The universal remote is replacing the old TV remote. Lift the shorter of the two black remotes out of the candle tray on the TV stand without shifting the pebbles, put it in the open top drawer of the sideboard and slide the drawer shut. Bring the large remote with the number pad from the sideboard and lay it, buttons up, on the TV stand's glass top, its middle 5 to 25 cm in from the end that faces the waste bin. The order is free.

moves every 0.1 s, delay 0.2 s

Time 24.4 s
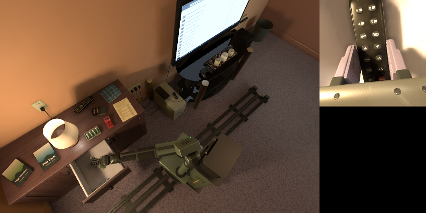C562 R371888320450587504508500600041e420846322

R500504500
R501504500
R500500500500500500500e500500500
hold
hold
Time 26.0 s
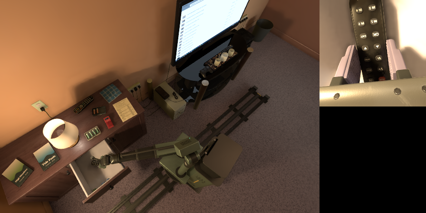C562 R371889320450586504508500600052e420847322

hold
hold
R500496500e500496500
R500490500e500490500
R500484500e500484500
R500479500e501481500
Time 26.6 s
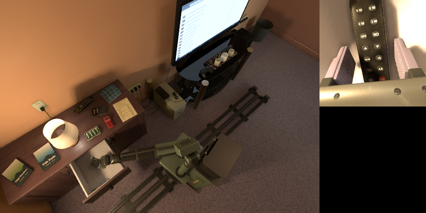C562 R371888320450586504508500600062e420845322

R500474500e502478500
R500471500e503478500
R500472500e502479500
R500474500e500479500
R500473500e500479500
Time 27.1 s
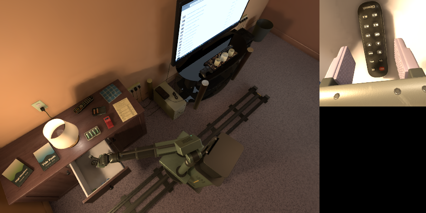C562 R371876320448585504508500600062e421833322

R500474500e500479500
R500473500e500479500
R500474500e500479500
R500474500e500479500
R500474500e500479500
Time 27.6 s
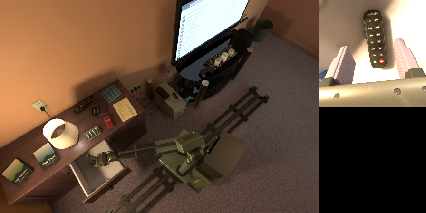C562 R371862320448585504508500600062e421821322

R500474500e500479500
R500473500e500479500
R500475500e500479500
R500479500e498479500
R500485500e497483500
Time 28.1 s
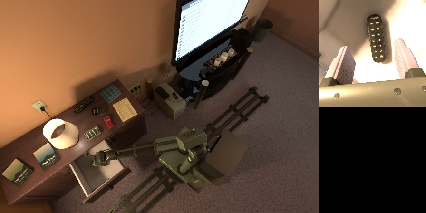C562 R371851320448585504508500600062e421808322

R500493500e499492500
hold
hold
R508499493500502502460
R517497484500505503460
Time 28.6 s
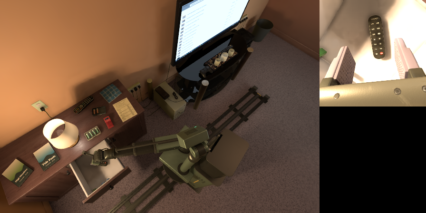C562 R371846320450586504508500600062e420804322

R525496476501507505460
R530495472501508505500
R533495469501509505460
R532496467501509504460
R531497466501509503500
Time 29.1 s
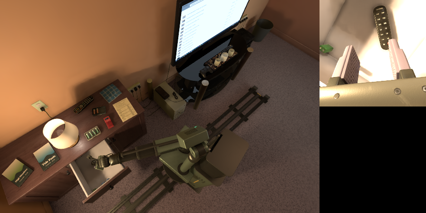C562 R385844307444582512522500598025e436804308

R530498466500509502500
R530499465500510501500
R530499465500510500500
R530499464500509500500
R529500465500509500500
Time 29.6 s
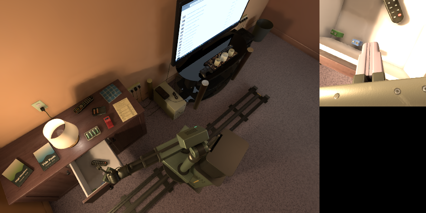C562 R401842289443579523537500593000e452804288

R524501470500507500500
R519501477500506500500
R513500484500504499500
R508500490500502499500
R504500495
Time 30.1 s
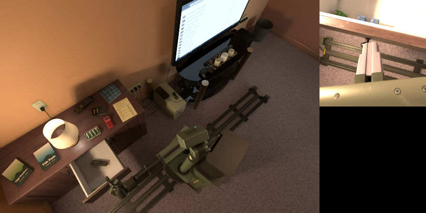C562 R415842272447579531551500586000e460804273

R501501498500501500500
R500501500
hold
hold
R500504500e500504500
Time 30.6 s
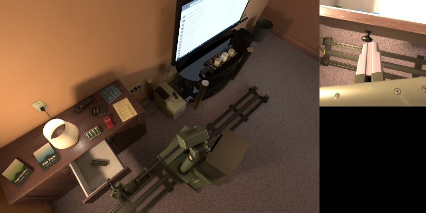C562 R416842271447579532552500585000e461804272

R500512500e500512500
R500520500e500519500
R500526500e499522501
R500529500e498522501
R500527500e499522501
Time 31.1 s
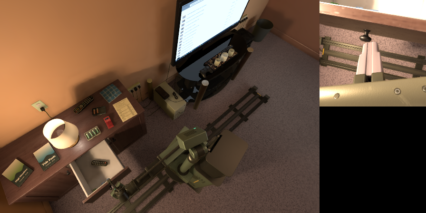C562 R416851271448580531552500585000e461811272

R500526500e500521500
R500525500e500521500
R500521500e502521499
R500513500e502515499
hold
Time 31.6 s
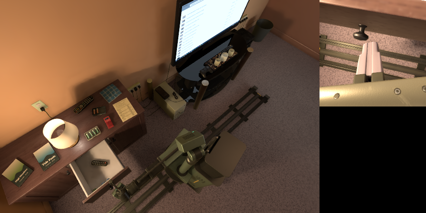C562 R416862271448579532552500585000e461824272

hold
R500499500
hold
hold
R495500506
R490500512
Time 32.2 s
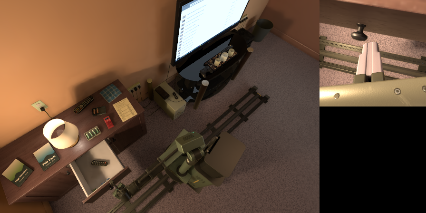C562 R416863271447579532552500585000e461825272

R488500515
R487500515
R486500517500501500500
R485500519501502500500
R483500521501503500500
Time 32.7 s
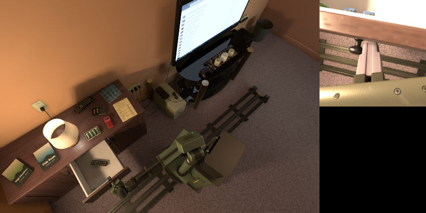C562 R409863280448579532553500585000e455825278

R481500524500503500500
R478500528500503501500
R476500530500503501500
R474499533500503500500
R473499535500503500500
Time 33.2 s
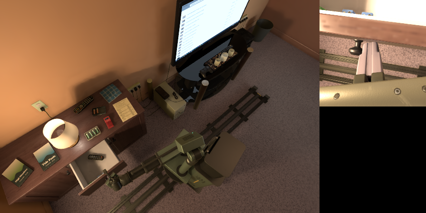C562 R398864293449579535557500582000e445825288

R472499537500504500500
R471500537501504500500
R470500537501503500500
R471500537500503501500
R472500537500504501500
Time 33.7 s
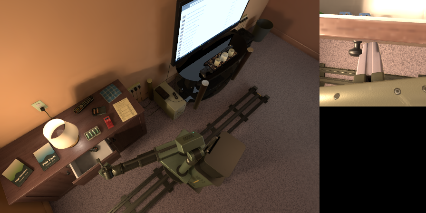C562 R382863313452579538562500579000e429825303

R472500536500504500500
R472500535501503500500
R474500533501502500500
R479500526500502501500
R485500519500502501500
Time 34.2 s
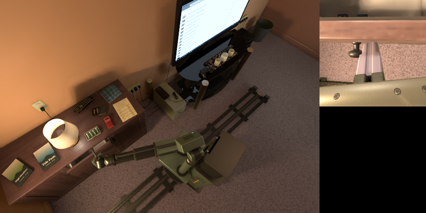C562 R367863333455579541566499575000e413825318

R490500512
R494500508
R497500504
hold
hold
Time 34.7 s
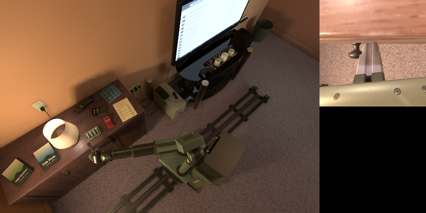C562 R361863339455579542568500574000e408825323

hold
R499500502
R497500504
R496500505
R497500504
R497500504
R497500504
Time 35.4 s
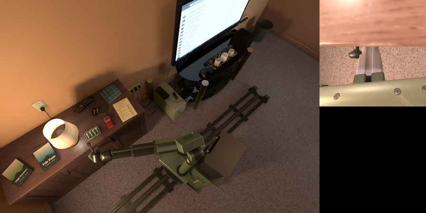C562 R360863341455579542568500574000e407825324

R496500504
R496500505
R494500507
R493500508
R500501500500500500500
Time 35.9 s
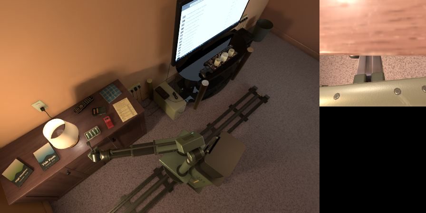C562 R360863341455579542568500574000e406825325

R500500500
hold
hold
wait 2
R501499498
R504499494
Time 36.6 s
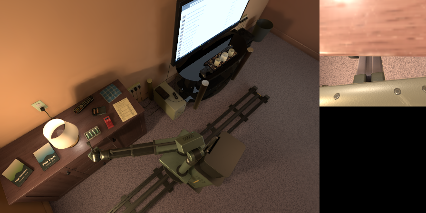C562 R360864342455579542568500573000e406825325

R511499485
R516500480
R512500486
hold
hold
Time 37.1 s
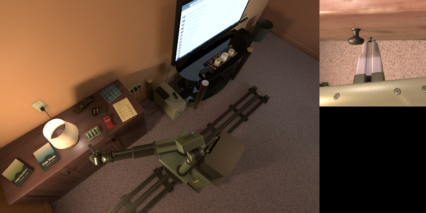C562 R365863335455579542568500573000e412825320

hold
hold
hold
R500500499
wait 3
R500499500
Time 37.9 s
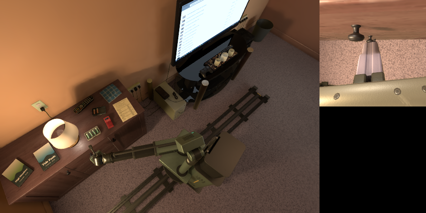C562 R365863335455579542568500573000e412825319

R500494500e500495499
R500487500e500488499
R500480500e500482499
R500475500e501479498
R500471500e502478497
R500472500e502479498
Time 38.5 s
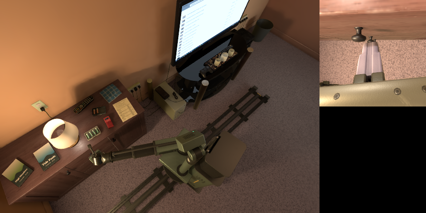C562 R365854335454578542568500573000e412817319

R500473500e501479498
R500474500e500479499
R500474500e500479499
R500474500e500479499
R500475500e500479499
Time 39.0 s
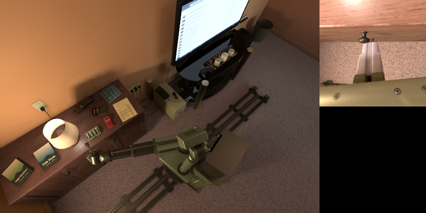C562 R365841334454578543568500573000e412805319

R500474500e500479499
R500474501e500479499
R500477500e499479500
R499482500e497480501
R499490500e498489500
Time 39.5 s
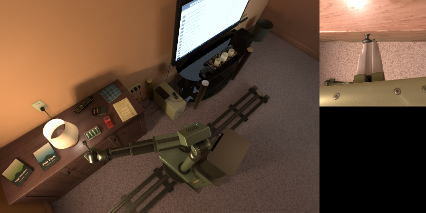C562 R365830334454578542568500573000e412792319

R500498500500500500500
hold
hold
hold
R505500512500504500540
R510500526500508500540
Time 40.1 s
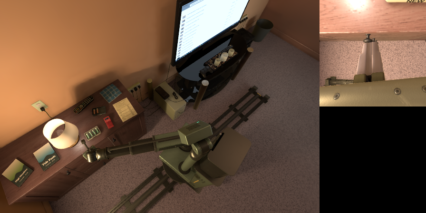C562 R365828334455579542568500573000e412789319

R515501538500511500540
R518501547500514500540
R519500551500515499540
R517500551500516499540
R512500552500516500538
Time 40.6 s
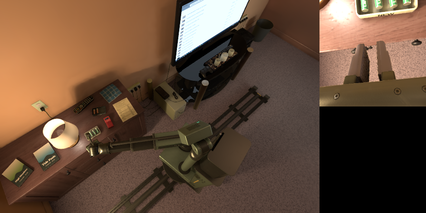C562 R372828353464579549581500559031e415789334

R507501553500516500500
R501501553499516499500
R495501553499515499500
R490500553500515500500
R487501551500515500500
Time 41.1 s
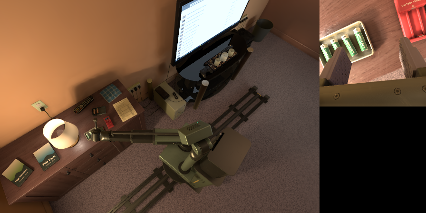C562 R376828382481580556595500532076e409789356

R484501550500515500500
R482500549500515500500
R481500549500514500500
R481500548500514500500
R480501548499514500500
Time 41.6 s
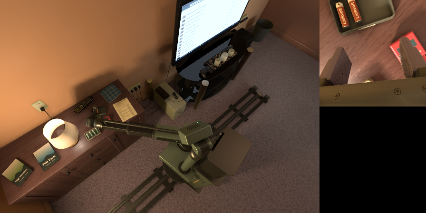C562 R368829411497581559600500504076e392789380

R480501546499513500500
R483500539500511500500
R487500530500509500500
R491500521500506500500
R495500514500504500500
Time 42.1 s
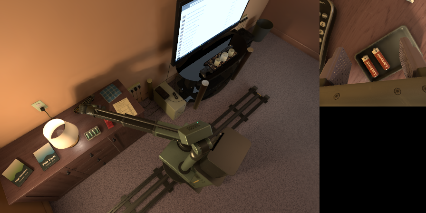C562 R358829435512582556598500480076e375789402

R498499507
hold
hold
hold
hold
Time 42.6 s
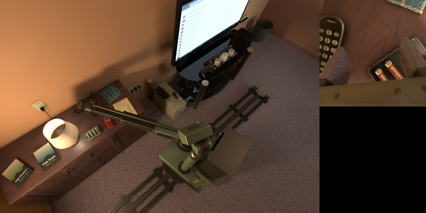C562 R356829440515582556597500475076e373789405

R499500500 B501504498
B502512494
B504522488
B506530483
B507538478
B508545474
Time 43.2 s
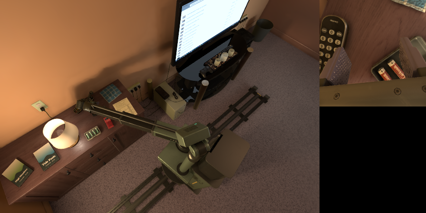C562 R353829441516582555596500472076e368789406

B508552471
B507557468
B506561465
B505565464
B504567463
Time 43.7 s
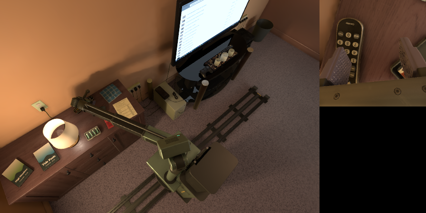C562 R343829446523582553592500461076e355789409

B502568462
B500567462
B498565463
B495562465
B494558468
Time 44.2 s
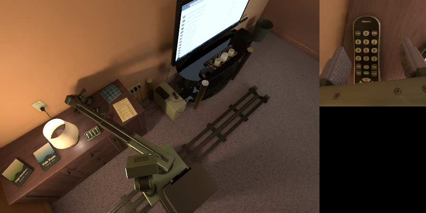C562 R335829449530582549585500448076e341789411

B494553470
B494546473
B494539478
B494531482
B495523487
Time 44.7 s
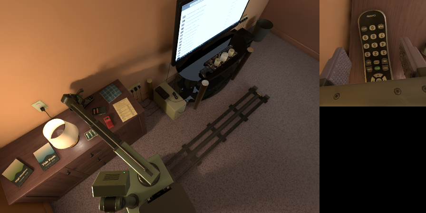C562 R332829449535582546579500439076e333789410

B496514492
B498506496
hold
hold
hold
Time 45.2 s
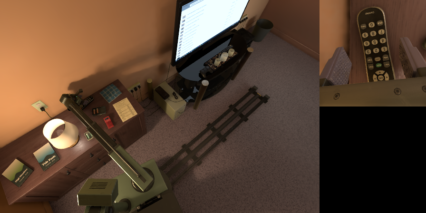C562 R331829448537582544577500436076e332789410

hold
hold
R500505500e500505500
R500513500e500513500
R500520500e500519500
R500523500e500521501
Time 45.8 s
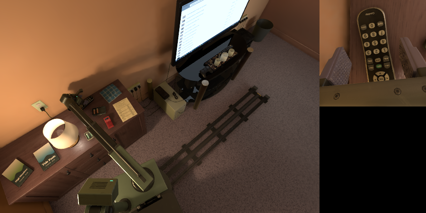C562 R331832448537582544577500436076e332792410

R500522500e500522500
R500518500e500518500
R500509500e500509500
hold
hold
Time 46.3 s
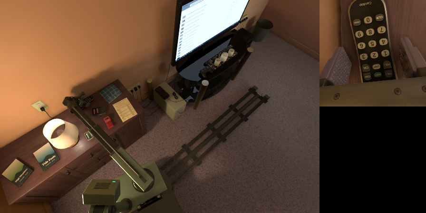C562 R331842448537582544577500436076e332802410

R503500502500499500500
R505500505500497500460
R504500504500498500460
R501500501500499500460
hold
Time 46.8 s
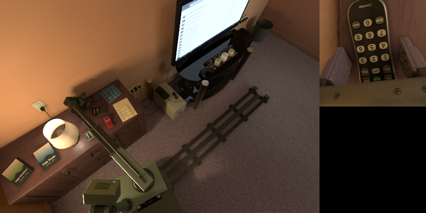C562 R333841450535582545579500438076e334802411

R500500500500500500460
R500500500500500500460
R500500500500500500490
R500500500500500500490
R500500500500500500490
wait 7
R500500501
hold
hold
hold
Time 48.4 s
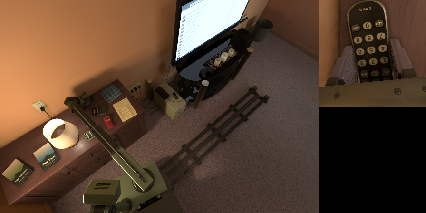C562 R333841450535582545579500439051e334802411

R501498500
R501491500e500491500
R500482500e500483500
R500477500e499478500
R500476500e499478499
R500479500e499480500
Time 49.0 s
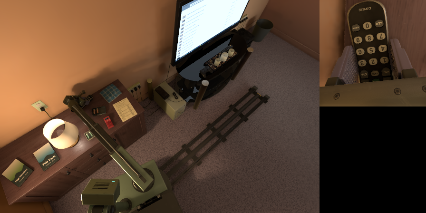C562 R333834450535582545579500439051e334795411

R500486500e500487500
R500495500
hold
hold
hold
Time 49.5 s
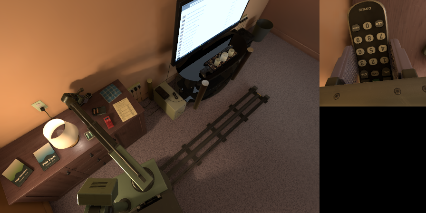C562 R333829450535582545579500439051e334789411

R512500503500501500500
R526500507
R539500511500502500500
R546500513500502500500
R550500515500502500500
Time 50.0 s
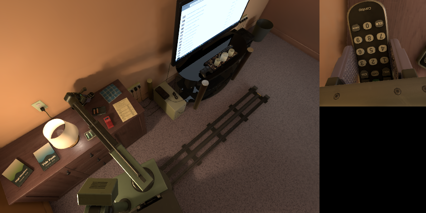C562 R343829453536582545578500437051e343789413

R551500515500502500500
R551500514500502500500
R551500514500503500500
R551500515
R551500515500502500500
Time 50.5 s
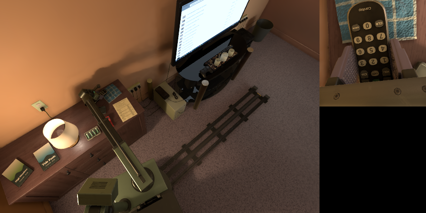C562 R372829461538582543575500434051e368789420

R550500515500503500500
R550500515
R550499515500502499500
R550499516500502499500
R550500516500502500500
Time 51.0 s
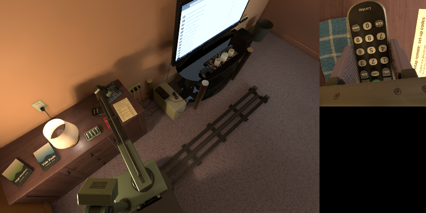C562 R400829470539582541573500431051e393789428

R550500516500502500500
R549500517500502500500
R549500517500502500500
R549500517500502500500
R549499518501502500500
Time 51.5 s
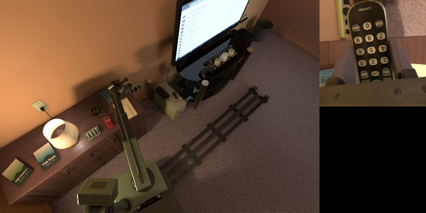C562 R431829480541582539570500428051e416789437

R549499519501502500500
R549500518500502500500
R549500518500502500500
R549500519500502499500
R549500519500502499500
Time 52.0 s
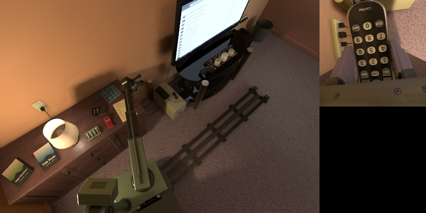C562 R458829491542582538567500426051e440789446

R548499519500502500500
R549499519
R549500520500502500500
R549500519
R547500518500502500500
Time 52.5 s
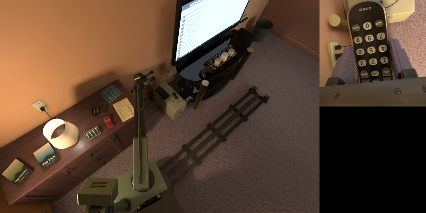C562 R483829501544582537565500424051e463789458

R540500516
R531500513
R522499508501501499500
R514499505
R507500502
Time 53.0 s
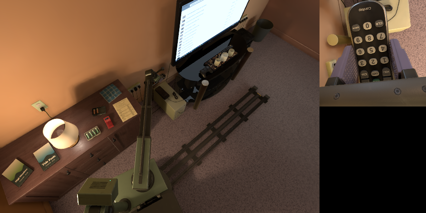C562 R503829509544582536563500422051e480789466

hold
R499500500
hold
hold
B501498500
B502494500
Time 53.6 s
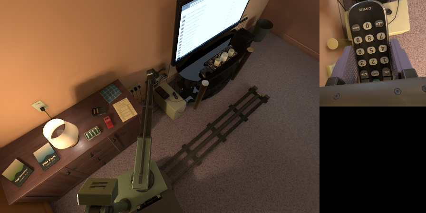C562 R505829509545582536563500422051e482789467

B502490500
B503487500
B504483500
B505479500
B506476500
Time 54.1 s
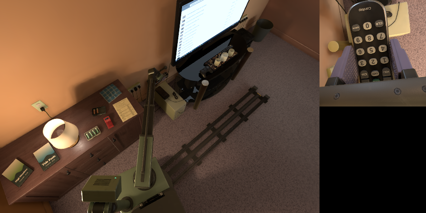C562 R511829514545582536563500422051e487789471

B506473500
B507469500
B509465500
B509462500
B509459500
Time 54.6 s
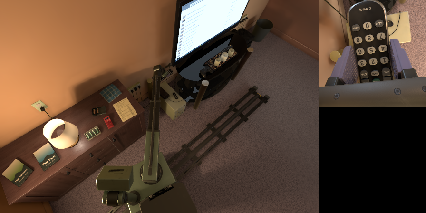C562 R522829524545582536563500422051e499789481

B511456500
B512453500
B512450500
B512447500
B513445500
